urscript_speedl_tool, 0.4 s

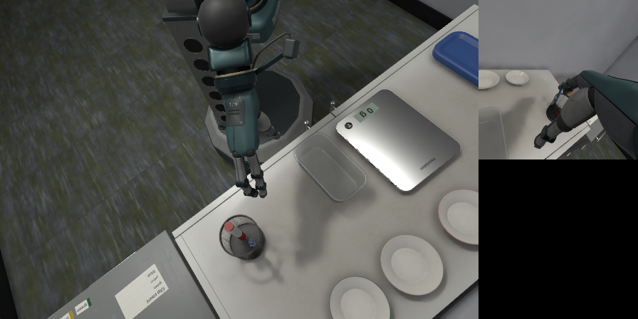R -47 476 200, 26 95 -19, -28 -12 -95, 96, tips 15 -12 123, 21 106 124, 4 106 125. Camera 671, -18 90 39, 98 20 0

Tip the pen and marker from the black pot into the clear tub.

speedl(in_tool([-0.178, 0.050, 0.003, -0.43, 0.58, 0.79]), a=5)
rq_move(0)
set_thumb([0.000, 0.000, 0.000])
set_index([0.000, 0.000, 0.000])
set_middle([0.000, 0.000, 0.000])
